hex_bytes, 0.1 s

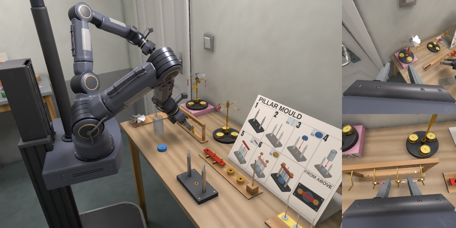R 44 636 1131, 51 82 27, 47 0 -88, 46. L -77 391 1523, 74 66 -10, -14 0 -99, 50. Camera 699, -3 45 89, 100 6 0

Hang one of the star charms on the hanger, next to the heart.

800800800800800800BA18008008008008008008B8
